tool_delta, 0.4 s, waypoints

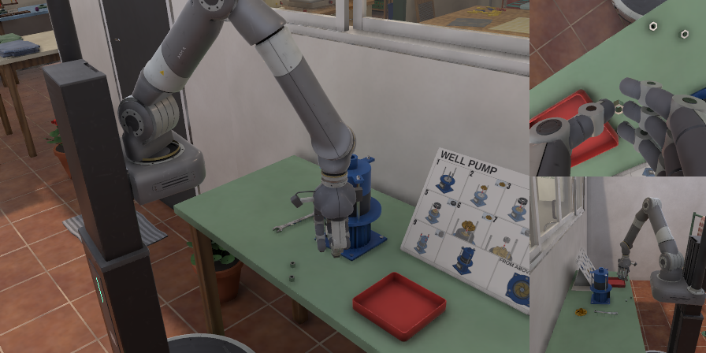R 113 753 1086, -1 100 0, -8 0 100, 8, tips 0 -16 176, 30 11 177, 0 16 179, -30 11 177. Camera 891, -4 45 89, 100 8 0

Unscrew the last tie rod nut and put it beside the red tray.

R501480582500499543492t500506498i500500500m500492497r500501500
